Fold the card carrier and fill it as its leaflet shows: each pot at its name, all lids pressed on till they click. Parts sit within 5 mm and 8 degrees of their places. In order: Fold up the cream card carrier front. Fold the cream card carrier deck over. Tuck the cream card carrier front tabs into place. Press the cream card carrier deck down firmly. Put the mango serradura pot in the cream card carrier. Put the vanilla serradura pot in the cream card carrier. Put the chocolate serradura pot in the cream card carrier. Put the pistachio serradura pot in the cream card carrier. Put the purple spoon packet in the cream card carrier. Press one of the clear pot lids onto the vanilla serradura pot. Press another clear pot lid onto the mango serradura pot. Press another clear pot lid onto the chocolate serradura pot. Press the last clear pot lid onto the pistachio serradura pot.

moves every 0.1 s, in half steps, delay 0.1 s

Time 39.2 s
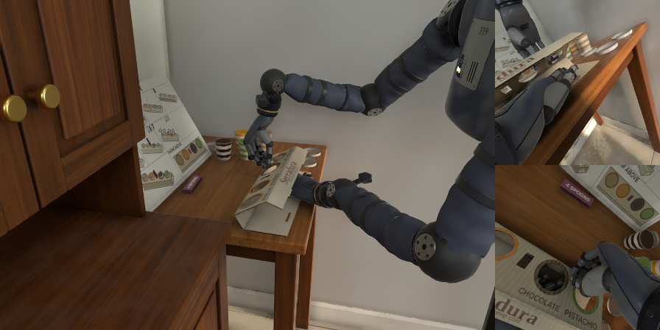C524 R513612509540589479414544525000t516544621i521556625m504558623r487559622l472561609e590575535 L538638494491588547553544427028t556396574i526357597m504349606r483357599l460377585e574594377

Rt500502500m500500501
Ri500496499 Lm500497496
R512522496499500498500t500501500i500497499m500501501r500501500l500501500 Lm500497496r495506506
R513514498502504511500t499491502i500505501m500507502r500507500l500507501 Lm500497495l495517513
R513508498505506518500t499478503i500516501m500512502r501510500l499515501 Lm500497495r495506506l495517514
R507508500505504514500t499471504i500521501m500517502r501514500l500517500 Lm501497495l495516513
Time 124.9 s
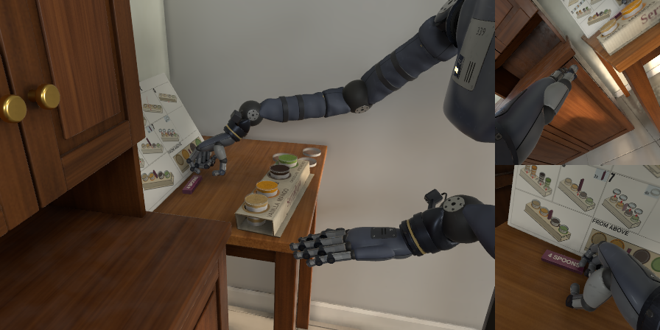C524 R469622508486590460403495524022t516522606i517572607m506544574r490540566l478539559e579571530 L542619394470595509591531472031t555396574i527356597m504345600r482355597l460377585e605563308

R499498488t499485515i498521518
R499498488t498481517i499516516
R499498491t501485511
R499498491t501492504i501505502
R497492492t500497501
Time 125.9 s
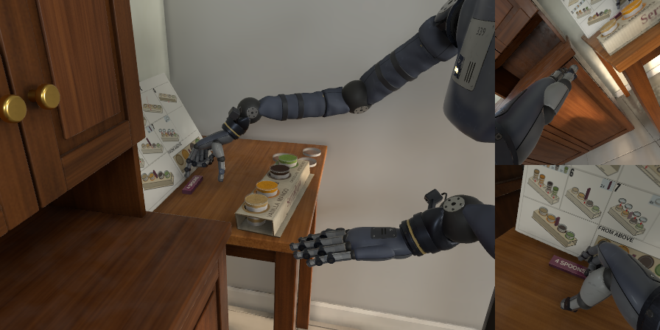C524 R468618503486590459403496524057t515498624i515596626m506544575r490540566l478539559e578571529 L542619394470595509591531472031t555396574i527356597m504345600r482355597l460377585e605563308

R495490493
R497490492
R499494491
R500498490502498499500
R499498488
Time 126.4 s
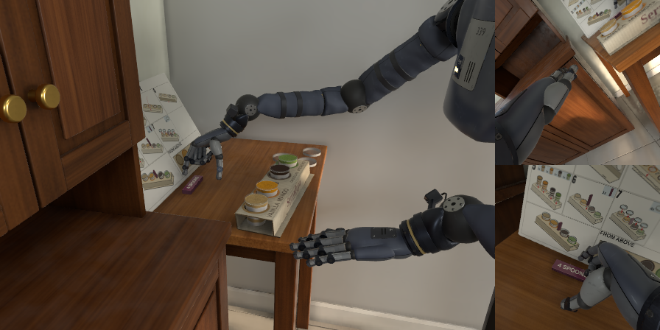C524 R467616501487591460403496524057t515498624i515596626m506544575r490540566l478539559e577571529 L542619394470595509591531472031t555396574i527356597m504345600r482355597l460377585e605563308

R498498489
R498500494
hold
hold
R501512497e498498501
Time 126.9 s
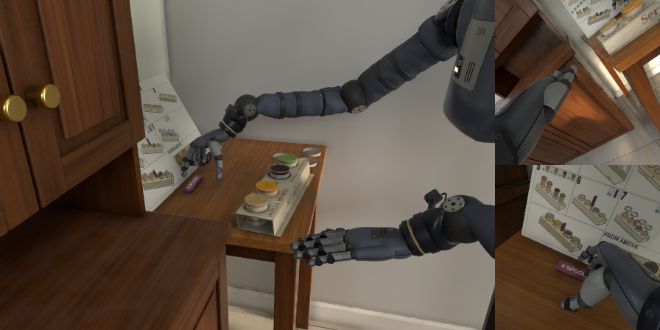C524 R467616500487591460403496523057t515498624i515596626m506544575r490540566l478539559e576571528 L542619394470595509591531472031t555396574i527356597m504345600r482355597l460377585e605563308

R501524497
R500528500
R502524499
R508514497
R517504496
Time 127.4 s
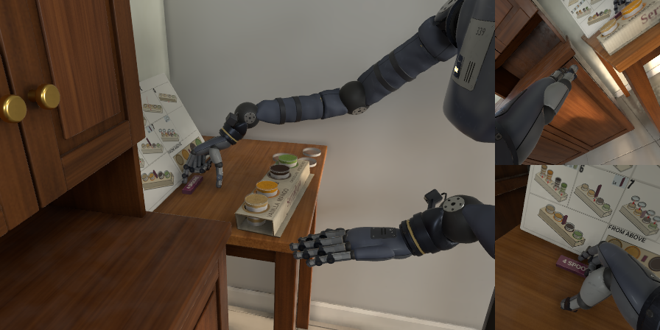C524 R467622499487591460403496523057t515498624i515596626m506544575r490540566l478539559e576572527 L542619394470595509591531472031t555396574i527356597m504345600r482355597l460377585e605563308

R521500495
R521500495
R521500495
R517498496
R511490498
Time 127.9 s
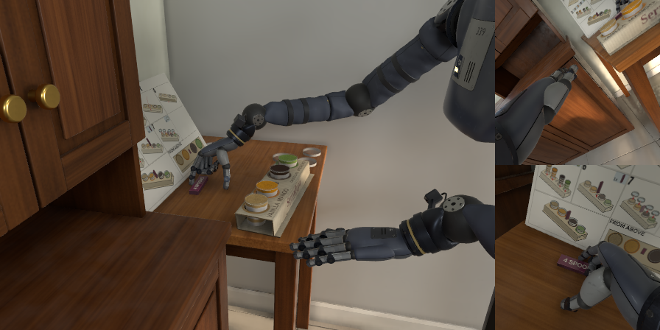C524 R473622498487591460403496523057t515498624i515596626m506544575r490540566l478539559e581574530 L542619394470595509591531472031t555396574i527356597m504345600r482355597l460377585e605563308

R502484499
R497478499
R496480501
R498488501
hold
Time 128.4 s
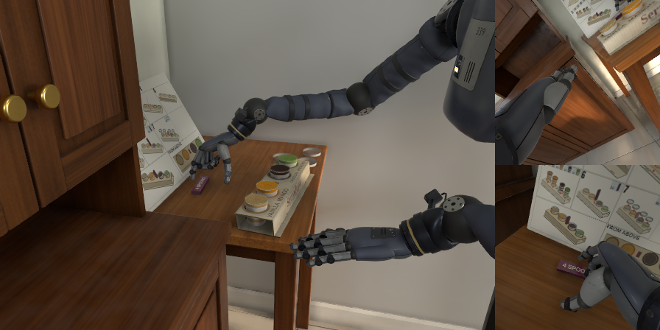C524 R473618498487591460403496523057t515498624i515596626m506544575r490540566l478539559e581573531 L542619394470595509591531472031t555396574i527356597m504345600r482355597l460377585e605563308

hold
hold
R497500507t500506499i500493498
R495500513498498501500t501511494i500489491
R491500516t500513488i500488488
R491500516501496502500t501512484i501489484
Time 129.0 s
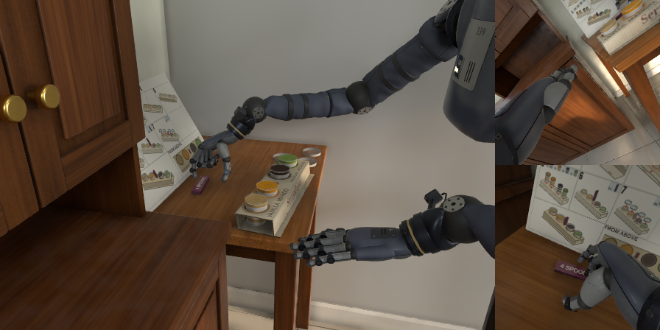C524 R472618500487590459403496522040t516509619i515584618m506544575r490540566l478539559e580572531 L542619394470595509591531472031t555396574i527356597m504345600r482355597l460377585e605563308

R493500515t501510487i502490489
R494504516501498502500t500505496i500500499
R494506516t499502499i500499500m500500499r500500499l501500499
R493506515t500504499i500496499m500500499r500500501l501500500
R494508512t500502498i500497497m499500500
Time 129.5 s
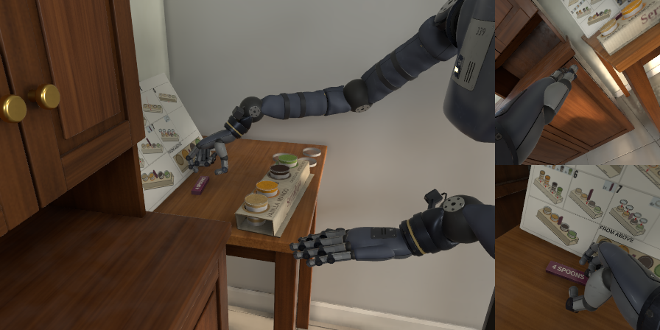C524 R470619504487591460402495520027t516518608i516576609m506544574r490540565l479539559e579571531 L542619394470595509591531472031t555396574i527356597m504345600r482355597l460377585e605563308

R494508512t501501498i500498498m500500501r500500501
R495510513i500498499
R495510511t501504499i501494499m500500498r500500498l500500499
R495510511t499500500i500499500m500500499r500500499l500501500
R495510511t500504499i500497499m500500498r500500499l500500499
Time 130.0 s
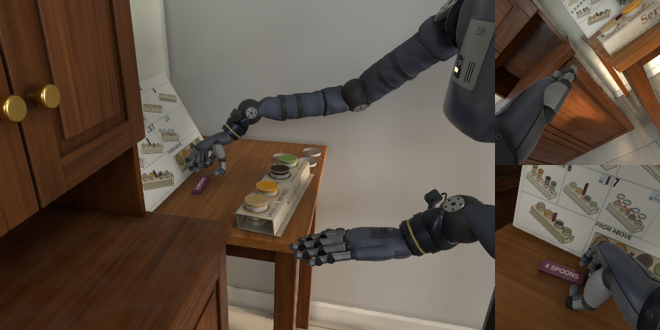C524 R468621507487591460402495520021t517521606i517570607m506544573r490540565l479539559e578570531 L542619394470595509591531472031t555396574i527356597m504345600r482355597l460377585e605563308

R497506507t500500501i500501501m500500501r500500501l500500501
Rt500501500i500497500r500501500
Ri500501501r500500501
hold
hold
R500510500
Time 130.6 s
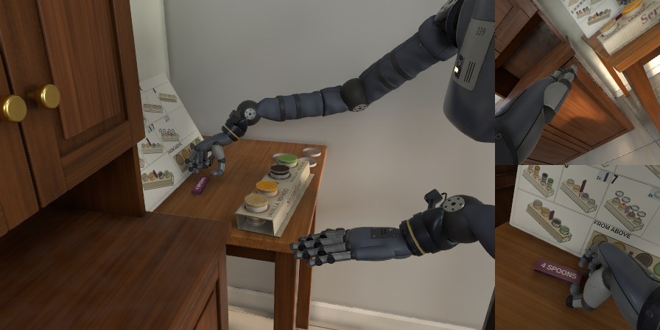C524 R468622508487591460402495520020t516522606i517571608m506544574r490540566l479539560e577570530 L542619394470595509591531472031t555396574i527356597m504345600r482355597l460377585e605563308

R500520500
R502524499
R500522500
R500514500
hold
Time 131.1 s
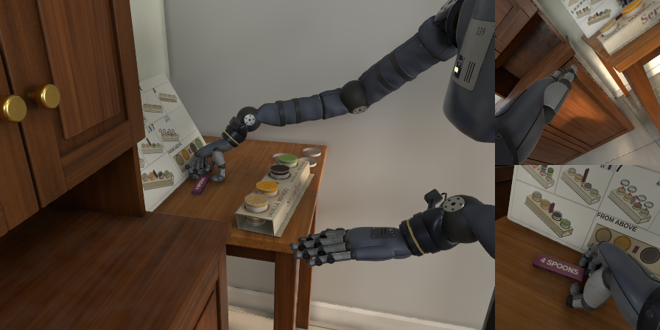C524 R468627508487591460402495520020t517522606i517571608m506544574r490540566l479539560e577571528 L542619394470595509591531472031t555396574i527356597m504345600r482355597l460377585e605563308

Rt500500501
hold
Rt500503501i500496500
Rt500504501i500495500
Rt500504500
Rt500504500i501495500
Ri501495500
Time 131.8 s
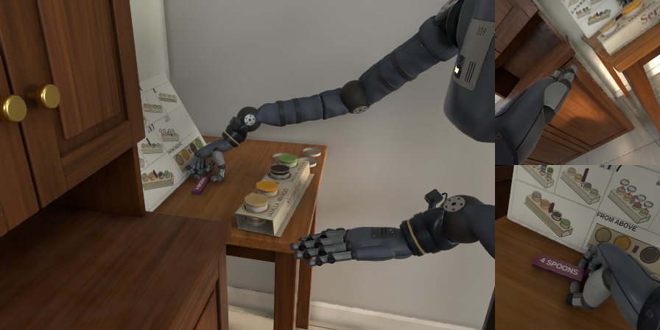C524 R468627508487591460402495521015t517526606i517567608m506544574r490540566l479539560e577571528 L542619394470595509591531472031t555396574i527356597m504345600r482355597l460377585e605563308

Ri501495500
Rt499498500i500500499r500500499
Rm500500499l500500499
hold
Rt500499501i500499500r500500499
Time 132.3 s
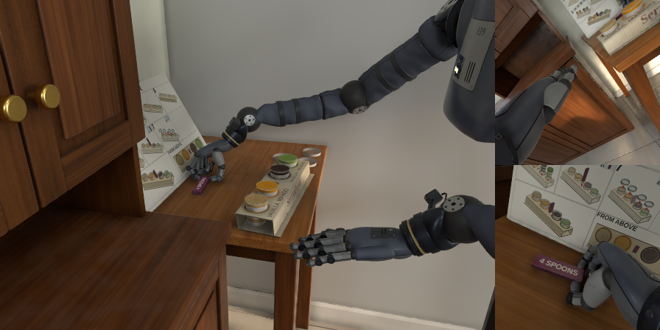C524 R468627508487591460402495521014t517526605i518565607m506544573r490540565l478539559e577571528 L542619394470595509591531472031t555396574i527356597m504345600r482355597l460377585e605563308

R500500500m500500499
R500492500
R502480499l501500499
R500468500t500501500
R503460501
R506452498i500499500
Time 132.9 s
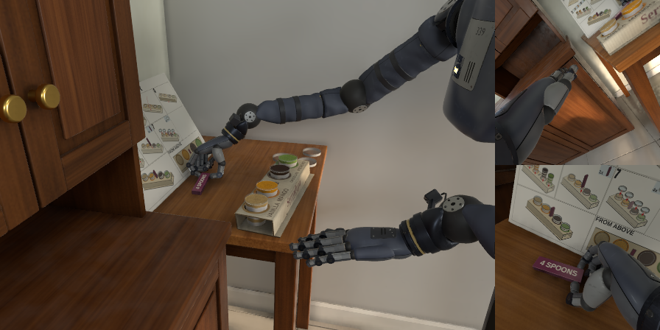C524 R468622508487591460402495520014t518525606i518565608m506544572r490540565l479539558e578570531 L542619394470595509591531472031t555396574i527356597m504345600r482355597l460377585e605563308

R510448493503500498500
R518446488513498494500e505482525
R525444483522498492500
R531446478526498492500
R533448477525498490500
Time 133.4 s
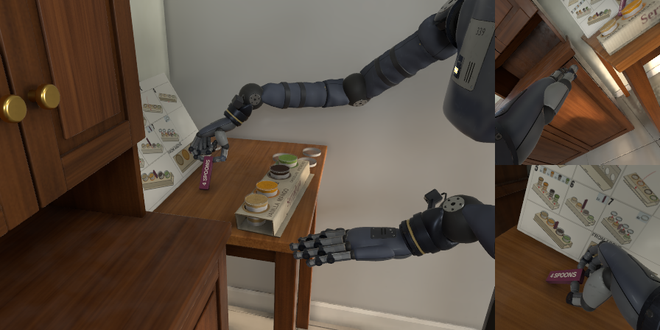C524 R473608505491595470402496519014t518526606i518565608m506544572r490540565l479539558e579566536 L542619394470595509591531472031t555396574i527356597m504345600r482355597l460377585e604563308

R530458480520498491500
R521468485517498493500
R512482492
Ri500498499
hold
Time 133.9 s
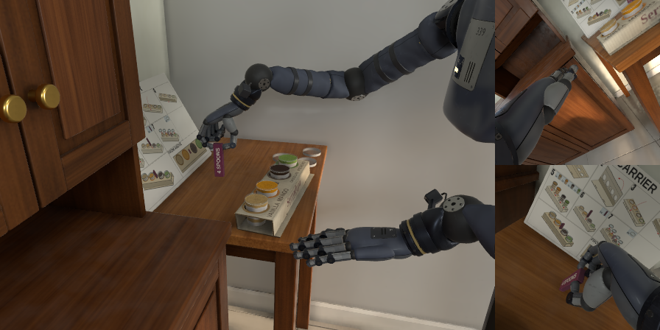C524 R479600502496599485402499518013t518526606i518564608m506544572r490540565l479539558e578564538 L542619394470595509591531472031t555396574i527356597m504345600r482355597l460377585e604563308

R500500500
R502498499
R510488493500502500500
R523474487500504500500
R537460479500506500500
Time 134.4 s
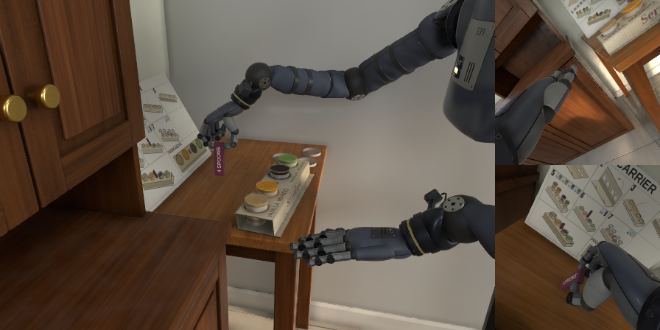C524 R480598501496599484402499519013t518526606i518564607m506543572r490540565l479539558e579564538 L542619394470595509591531472031t555396574i527356597m504345600r482355597l460377585e605563308

R550452473503508501500
R564454466503508501500
R574462459500510500500
R579478456500512500500e520508508
R579492456501512502500
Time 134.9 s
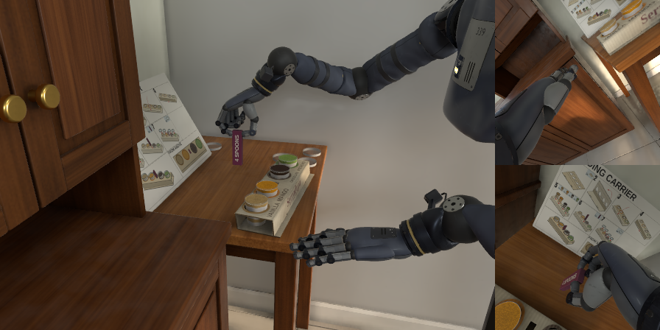C524 R496587492494599486404498527013t518526606i518564608m506543572r490540565l479539558e584565541 L542619394470595509591531472031t555396574i527356597m504345600r482355597l460377585e605563308

R574500459501510502500
R564502463500510500500
R552502469500508500500
R539500476502506499500
R523500487
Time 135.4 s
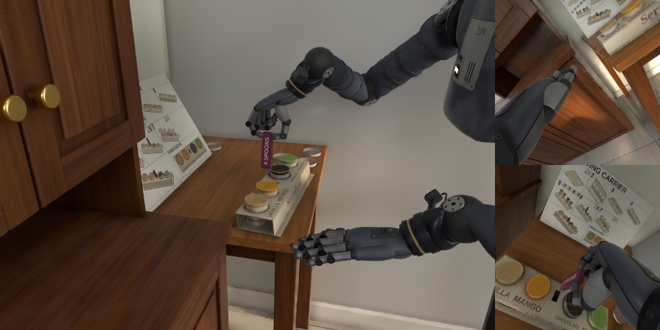C524 R513586483491599487407496536013t518526606i518564608m506543572r490540565l479539558e587570539 L542619394470595509591531472031t555396574i527356597m504345600r482355597l460377585e605563308

hold
hold
hold
R498500504497498495500
R495500506494498492500
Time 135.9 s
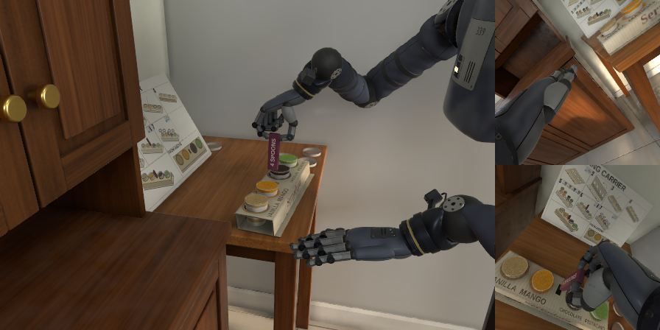C524 R515586481492599487407497536013t518526606i518564608m506543572r490540565l479539558e587570539 L542619394470595509591531472031t555396574i527356597m504345600r482355597l460377585e605563308

R494500509493498490500
R496500508492498491500
hold
R499500503499498498500
R500500500
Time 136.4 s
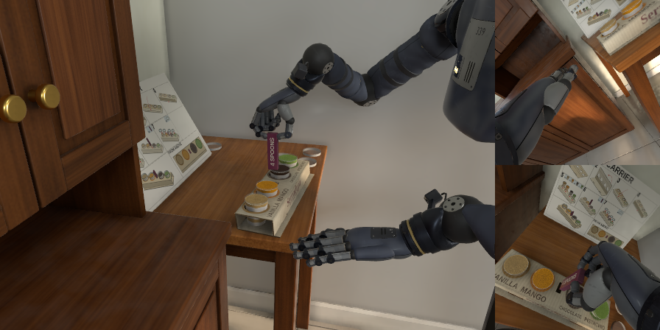C524 R514586483498598482406505535013t518526606i518564608m506543572r490540565l479539558e587569540 L542619394470595509591531472031t555396574i527356597m504345600r482355597l460377585e605563308

hold
R500502500
R500514500
R500528500
R500534500
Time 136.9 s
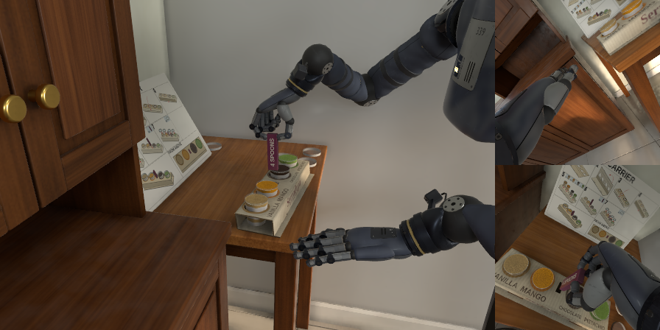C524 R514589483499598482406505534013t518526606i518564608m506543572r490540565l479539558e588570540 L542619394470595509591531472031t555396574i527356597m504345600r482355597l460377585e605563308

R500532500
R500520500
hold
hold
hold
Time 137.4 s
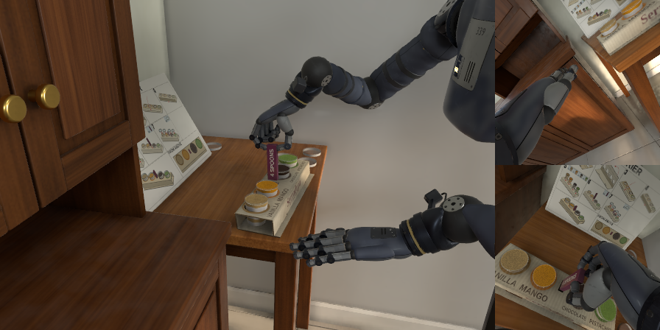C524 R514594483499598482406505534013t518526606i518564608m506543572r490540565l479539558e590571540 L542619394470595509591531472031t555396574i527356597m504345600r482355597l460377585e605563308

R501506502
R501514502e503498505
R501522502
R498522501
R500516500
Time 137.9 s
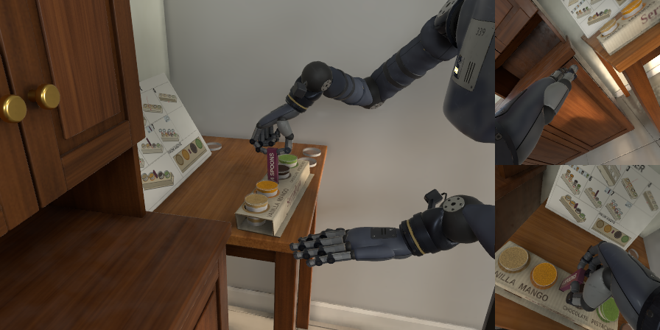C524 R514598483499598482406505534013t518526606i518564608m506543572r490540565l479539558e592572540 L542619394470595509591531472031t555396574i527356597m504345600r482355597l460377585e605563308

hold
hold
hold
R500510500
R500518500
R500514500
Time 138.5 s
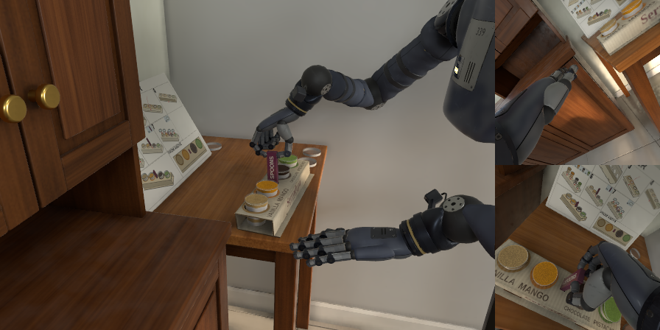C524 R514600483499598482406505534013t518526606i518564608m506543572r490540565l479539558e593572540 L542619394470595509591531472031t555396574i527356597m504345600r482355597l460377585e604563308

hold
hold
R500500500
R500502500
R500510500
R500518500
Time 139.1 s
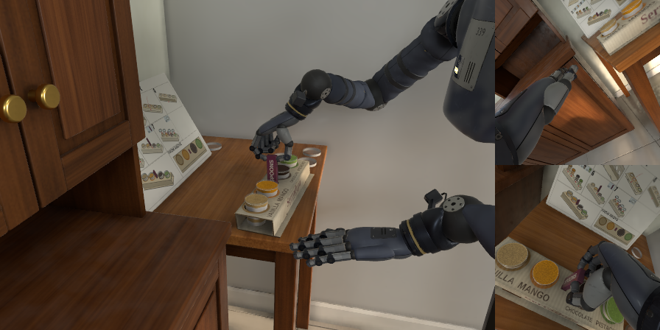C524 R514602483499598482406505534013t518526606i518564608m506543572r490540565l479539558e593573540 L542619394470595509591531472031t555396574i527356597m504345600r482355597l460377585e604563308

R502520499
R503520501
R501512502
R500504500
hold
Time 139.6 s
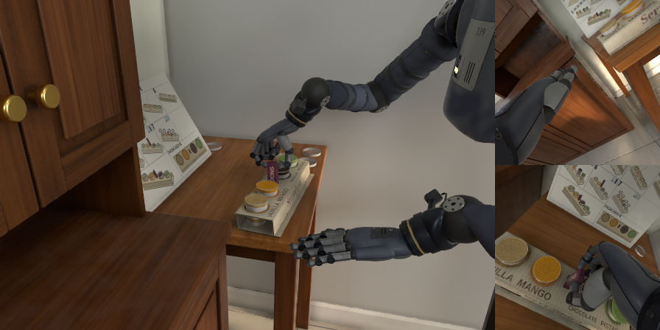C524 R514606483499598482406505534013t518526606i518564608m506543572r490540565l479539558e595574540 L542619394470595509591531472031t555396574i527356597m504345600r482355597l460377585e604563308

hold
Rt499501500i500499500
Rt500501500
Rt500499500i500501500
Rt500497500i500502500
Rt500496500i500504500
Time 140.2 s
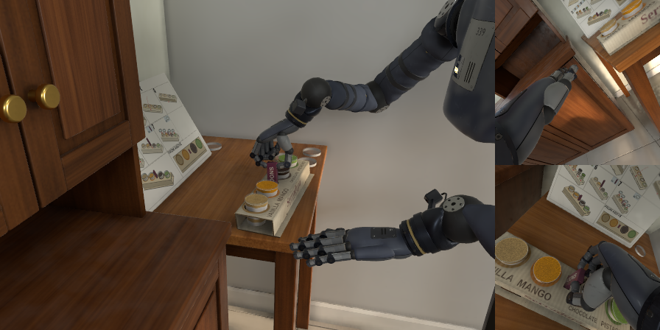C524 R514606483499598482406505534015t517525607i518565608m506543572r490540565l479539558e595574539 L542619394470595509591531472031t555396574i527356597m504345600r482355597l460377585e605563308

Rt499495500i499505500
Rt499496500i499508500m500500501r500500501l500500501
hold
Rm500500502
Rm500500501l500500501
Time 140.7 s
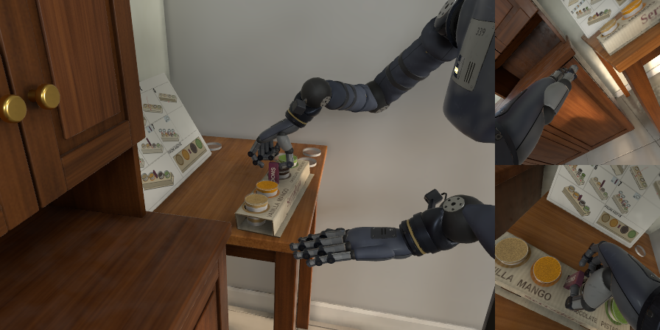C524 R514606483499598482406505534025t517519607i517574608m506543574r490540566l479539559e595574539 L542619394470595509591531472031t555396574i527356597m504345600r482355597l460377585e605563308

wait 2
R500498500
R500486500
R500472500
R500460500
R500454500
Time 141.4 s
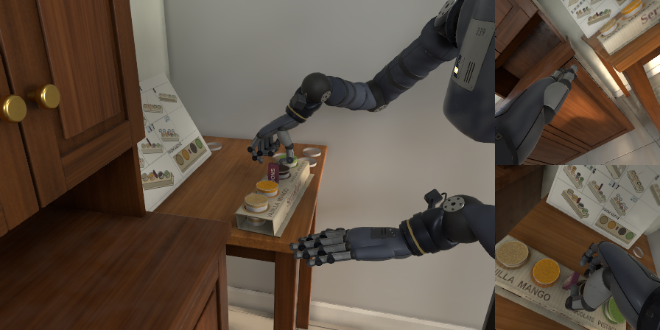C524 R514601483499598482406505534025t517519607i517574608m506543574r490540566l479539560e593573540 L542619394470595509591531472031t555396574i527356597m504345600r482355597l460377585e604563308

R500456500
R500466500
R500482500
hold
R500500500
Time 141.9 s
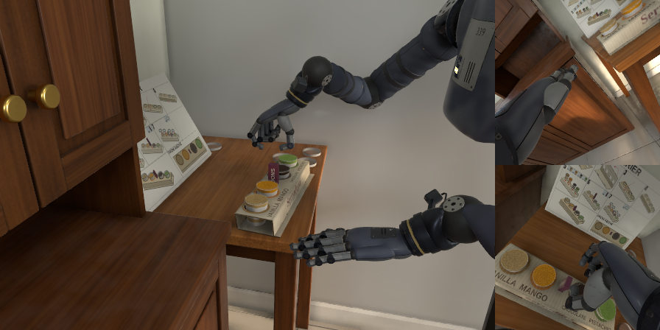C524 R514594483499598482406505534025t517519607i517574608m506543574r490540566l479539560e590571540 L542619394470595509591531472031t555396574i527356597m504345600r482355597l460377585e605563308

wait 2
Rt500498503i499503505
Rt502491513i498513514
Rt500480517i498524516
Rt499473512i500526509
Rt499477504i501517502
Rt499487499
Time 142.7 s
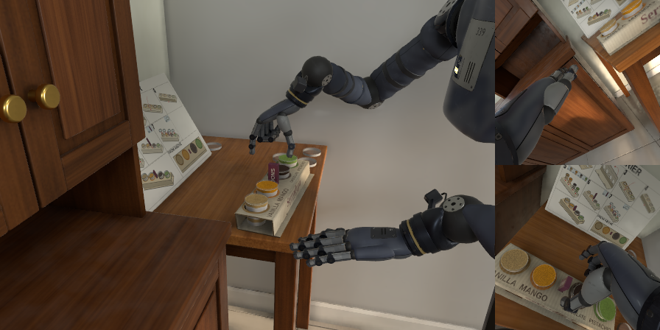C524 R514594483499598482406505534066t516493624i515604624m506543574r490540566l479539560e590571540 L542619394470595509591531472031t555396574i527356597m504345600r482355597l460377585e604563308

Rt499495499
hold
hold
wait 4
R493500517498504501500t500510502i500496501
R486500532498508501500t500511502i500489502
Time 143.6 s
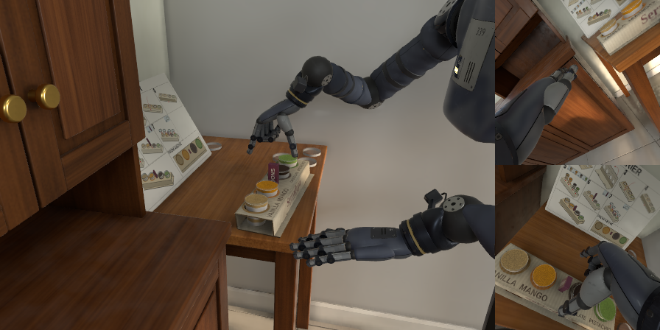C524 R514594483499598482406505534071t515488623i515605624m506543574r490540566l479539560e591571540 L542619394470595509591531472031t555396574i527356597m504345600r482355597l460377585e605563308

R490500524i500488501e504490512
Rt500506500i500494500
R498500501501502502500i500496500
Rt500504500i500497500
R500498500500500500500t500501500
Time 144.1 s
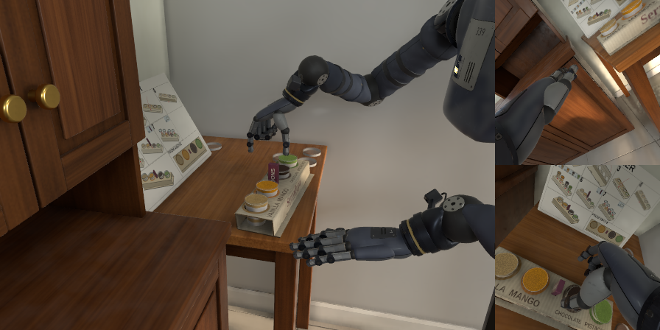C524 R512594488497598482408504538052t516501624i515593625m506543574r490540566l479539560e591570542 L542619394470595509591531472031t555396574i527356597m504345600r482355597l460377585e605563308

Ri500498500m500500499r500500499l500500499
R500500500t500502500m501500500r499500500
Rm500500501r500500501l501500500
R495498503500502500500t500501500i500499500m500501500r500501500l501500500
R480494514499504503500i499500500m499500500r500500501l500500501
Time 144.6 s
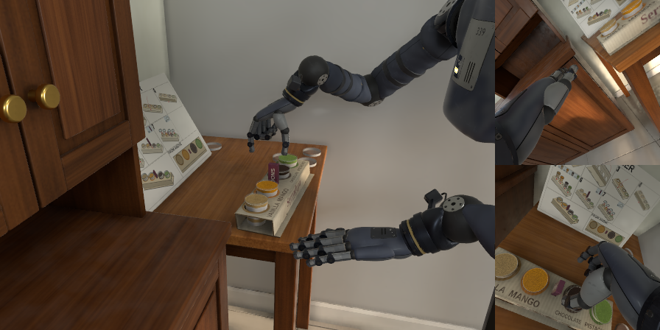C524 R511594488497598482408504539049t516503624i515590625m506544574r490540566l479539559e591570542 L542619394470595509591531472031t555396574i527356597m504345600r482355597l460377585e605563308

R460490527498508508500
R441486541498514511500i500501500e492502491
R428480557499518513500t499500500e486506487
R416476575499522516500e484504487
R408474592497526517500e481502486
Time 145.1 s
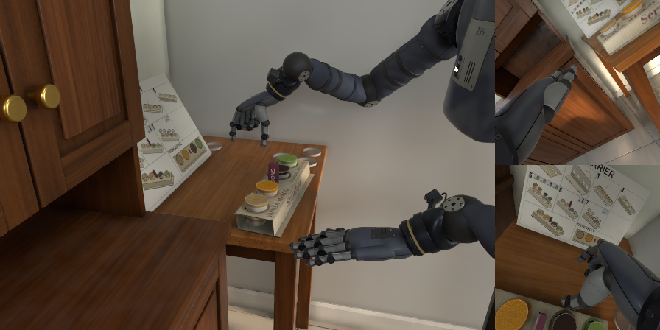C524 R494589501485597481414496551049t515503624i515590625m506543574r490540566l478539560e588570540 L542619394470595509591531472031t555396574i527356597m504345600r482355597l460377585e605563308

R408474610498528518500e479500483
R414478625498530518500e478500481
R423486635497532517500e476500480
R434496640496534512500e475500478
R450508642495534511500e475500478
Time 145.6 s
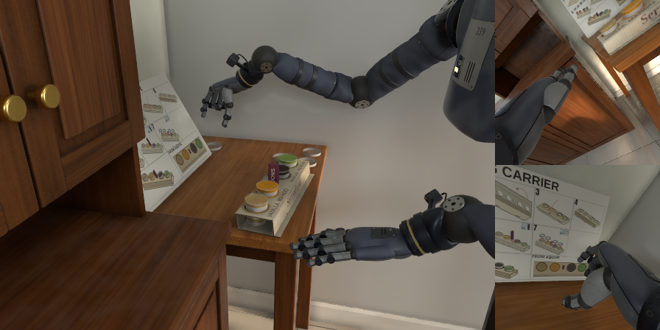C524 R472584535467593485433488573049t515503624i515590625m506543574r490540566l478539560e581569535 L542619394470595509591531472031t555396574i527356597m504345600r482355597l460377585e605563308

R465522636496532508500e477500477
R479536624496528505500e477498477
R490550609494526502500e478498479
R502560591493522500500e481500479
R507564570493518497500e482500481
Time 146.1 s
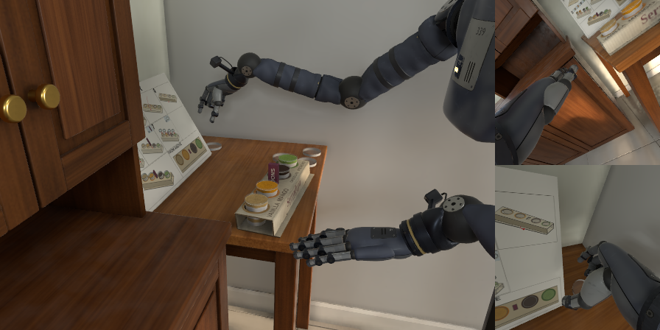C524 R467595566461591487452492588049t515503624i515590625m506543574r490540566l478539560e575568529 L542619394470595509591531472031t555396574i527356597m504345600r482355597l460377585e605563308

R510566554494516495500e483498483
R511564536494512495500e484498484
R511554524495508496500e489498488
R511542512496506498500e493500490
R507530507496504498500e495500493
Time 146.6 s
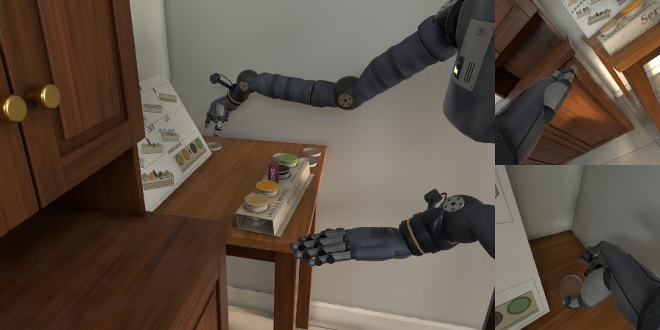C524 R470610576463592485461499592049t515503624i515590625m506543574r490540566l478539560e571568526 L542619394470595509591531472031t555396574i527356597m504345600r482355597l460377585e605563308

R504516502e497500495
hold
hold
hold
R500520500
R502538499
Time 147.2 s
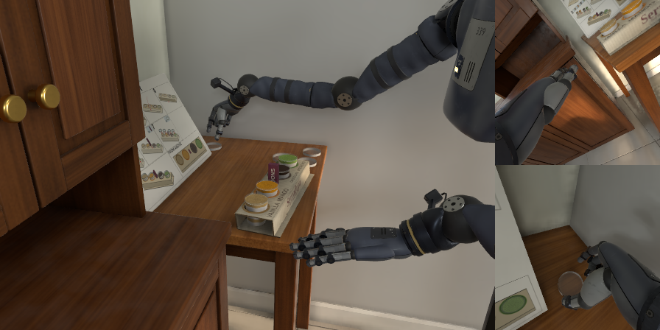C524 R470613576464592485461500592049t515503624i515590625m506543574r490540566l478539560e570568525 L542619394470595509591531472031t555396574i527356597m504345600r482355597l460377585e605563308

R502546499
R501542502
R500526500
R500508500
hold
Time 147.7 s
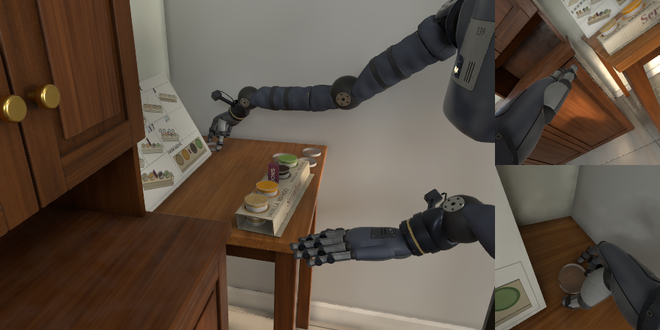C524 R470623576464592485461500592049t515503624i515590625m506543574r490540566l478539560e569567524 L542619394470595509591531472031t555396574i527356597m504345600r482355597l460377585e605563308

hold
hold
hold
R499498503
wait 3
Rt500504500i500495500
hold
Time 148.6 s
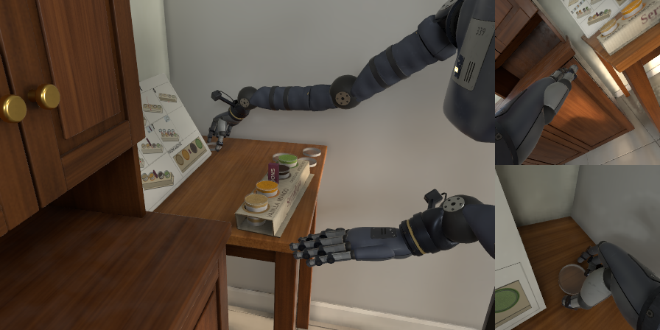C524 R470622576464592485462500592048t515504624i515590625m506543574r490540566l478539560e569567525 L542619394470595509591531472031t555396574i527356597m504345600r482355597l460377585e605563308

Rt500504500
Rt500504500i500495500
Rt500504500i500495500
Rt500504500i500495500
Rt500504500i500495500
Rt500503500i500496500
Rt501512499i501488499m501500498r500501498l501500498
